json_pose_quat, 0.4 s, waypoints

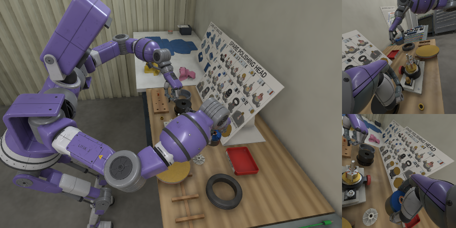R 638 -215 153, 0 0 -100, 71 70 0, 51, tips 15 10 124, 24 76 126, 6 76 126, -10 43 55. L 520 80 121, -15 -17 -97, -64 77 -4, 0, tips 17 -37 106, 19 -52 108, 7 -44 67, -10 -42 60. Base. Camera 369 -699 703, 15 75 -65, 98 -17 3
{"right": {"position": [0.638, -0.215, 0.153], "rotation": [0.000, -0.385, -0.923, 0.000], "gripper": 0.051, "thumb": [0.015, 0.010, 0.124], "index": [0.024, 0.076, 0.126], "middle": [0.006, 0.076, 0.126], "ring": [-0.010, 0.043, 0.055]}, "left": {"position": [0.520, 0.080, 0.121], "rotation": [0.098, 0.336, -0.935, 0.057], "gripper": 0.000, "thumb": [0.017, -0.037, 0.106], "index": [0.019, -0.052, 0.108], "middle": [0.007, -0.044, 0.067], "ring": [-0.010, -0.042, 0.060]}, "base": [0.000, 0.000, 0.000]}

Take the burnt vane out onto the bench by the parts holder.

{"right": {"position": [0.638, -0.215, 0.156], "rotation": [-0.001, -0.386, -0.923, -0.001], "gripper": 0.036, "thumb": [0.016, 0.028, 0.122], "index": [0.023, 0.067, 0.124], "middle": [0.006, 0.067, 0.123]}, "left": {"position": [0.497, 0.172, 0.099], "rotation": [0.104, 0.188, -0.975, 0.056], "thumb": [0.018, -0.042, 0.104], "index": [0.020, -0.048, 0.105], "middle": [0.007, -0.044, 0.065], "ring": [-0.010, -0.042, 0.058]}}
